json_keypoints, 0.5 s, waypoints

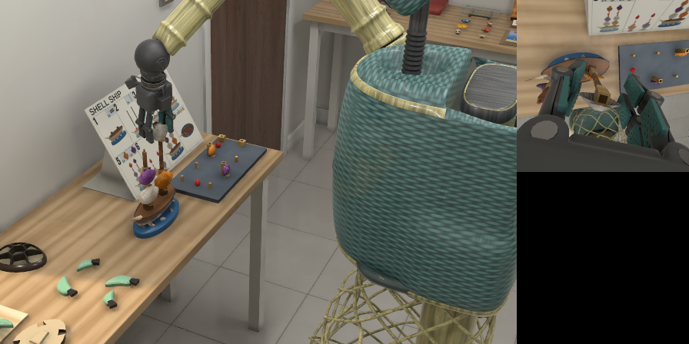R 698 27 264, 12 -19 -97, -36 -92 14, 54. Base. Camera -231 1483 1134, 34 -79 -50, -91 -41 2
{"arm": {"points": [683.6, 50.0, 381.1, 711.9, 60.7, 259.3, 685.1, -7.3, 269.4]}, "base": [0.0, 0.0, 0.000]}

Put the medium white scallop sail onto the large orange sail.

{"arm": {"points": [654.9, 38.7, 376.9, 702.4, 54.6, 263.1, 678.1, -5.6, 263.1]}}
